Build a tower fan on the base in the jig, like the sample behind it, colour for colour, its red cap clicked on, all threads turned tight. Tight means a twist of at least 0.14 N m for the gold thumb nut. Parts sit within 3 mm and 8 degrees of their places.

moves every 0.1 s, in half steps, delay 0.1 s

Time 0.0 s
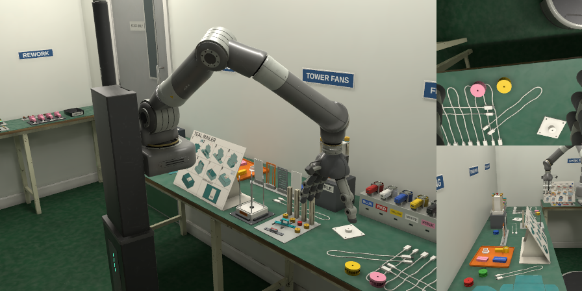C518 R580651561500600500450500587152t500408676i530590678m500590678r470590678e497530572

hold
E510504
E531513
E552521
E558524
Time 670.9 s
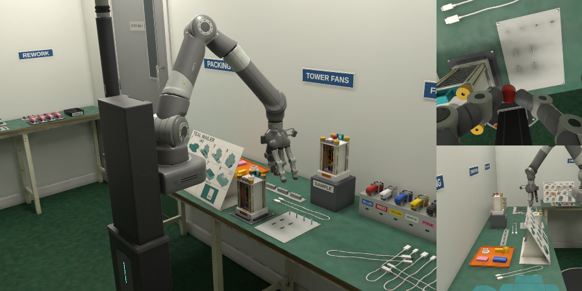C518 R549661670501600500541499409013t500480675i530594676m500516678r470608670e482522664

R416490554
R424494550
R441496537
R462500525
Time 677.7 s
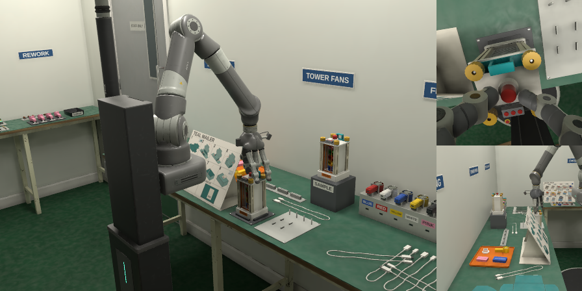C518 R527668684500600500541500409024t500475676i530600674m500522678r470610669e468521668

Ri500516489r500506495
Ri500514489m500501500r500505496
Rr500505496
Ri500506495r500505496
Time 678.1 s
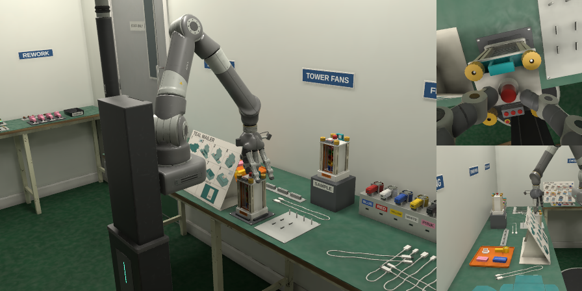C518 R527668684500600500541500409026t500474676i530620661m500524678r470616665e468521668

Ri500503497r500505496
R500494500t500494500m500505500r500505496
R500476500t500493500m500507500r500505495
R500454500r500504496
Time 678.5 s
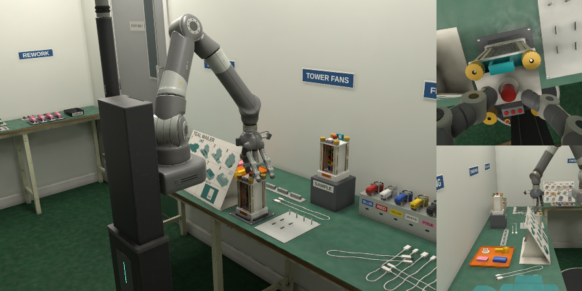C518 R527667684500600499541499409031t500472676i530624657m500526678r470621660e468521668

R500436500i500501500m500503500r500504496
R503428499r500503497
R509426492
R519430483
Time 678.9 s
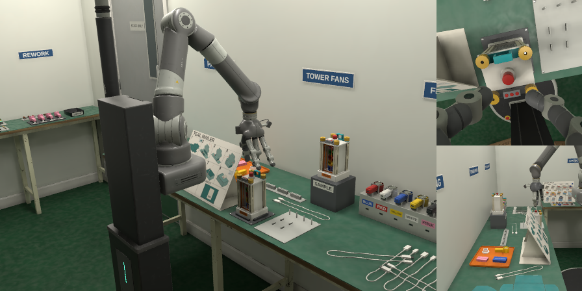C518 R527655684501600500541500409040t500467676i530626656m500530678r470620661e463515659

R537440466r500503497
R556454449r500503497
R570470439r500503497
R574482432r500507494
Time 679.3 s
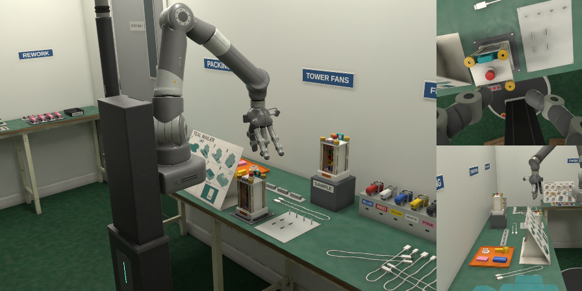C518 R537641675500600500541500409040t500467676i530625657m500530678r470618663e462511649

R568486437
R559488446r500508493
R541492461r500503497
R525496477
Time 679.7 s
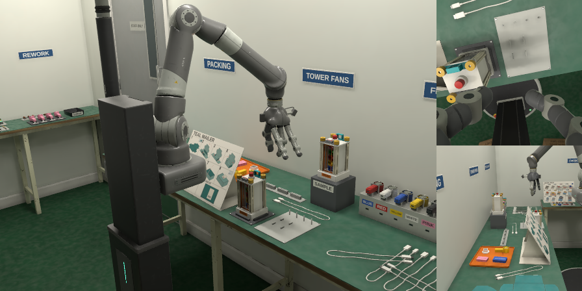C518 R551638662500600500541500409040t500467676i530625657m500530678r470625657e470512650

R511498491
hold
hold
hold
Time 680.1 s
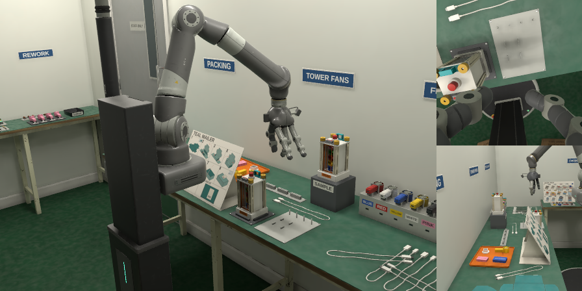C518 R553637660500600500541500409040t500467676i530625657m500530678r470625657e472513650

hold
hold
hold
hold
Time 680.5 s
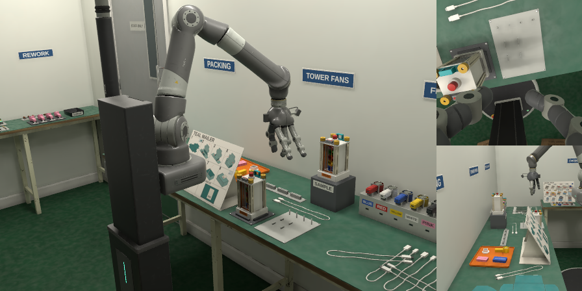C518 R553637660500600500541500409040t500467676i530625657m500530678r470625657e472513650

hold
hold
hold
